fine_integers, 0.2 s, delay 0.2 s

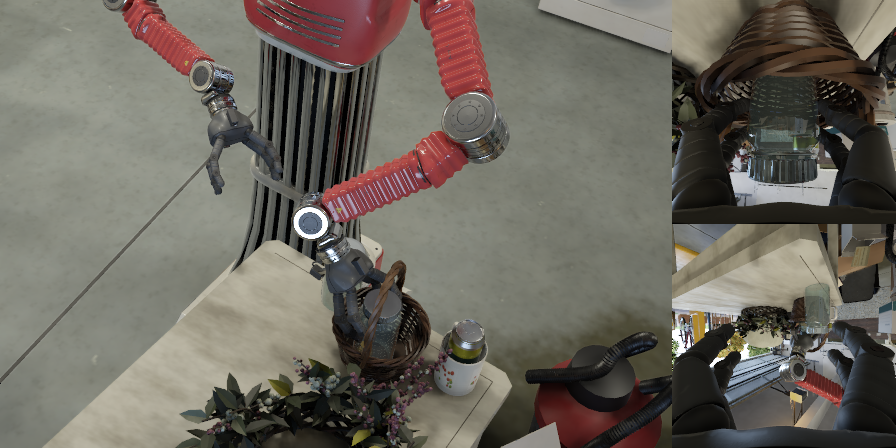R 345 54 914, 49 77 -40, -84 54 1, 109, tips 19 -63 147, 18 63 147, -18 62 147, -18 -63 147. L 470 447 870, 3 69 -72, -100 5 0, 72, tips 19 44 146, 18 -44 147, -18 -45 147, -18 44 147. Camera 1496 862 2237, -62 -32 -71, -54 84 9
34504,5412,91397,-9799,17914,6487,10949,1881,-6270,14693,1842,6278,14716,-1842,6244,14706,-1842,-6286,14687,46996,44720,87019,-17227,18088,6996,7207,1924,4365,14646,1842,-4441,14694,-1842,-4499,14686,-1842,4381,14691

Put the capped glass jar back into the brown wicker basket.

34527,5429,91400,-9799,17918,6488,10964,1876,-6213,14689,1842,6256,14714,-1842,6229,14697,-1842,-6276,14680,47095,44093,87675,-17271,18077,7035,8214,1910,5071,14645,1842,-5122,14647,-1842,-5128,14640,-1842,5085,14676
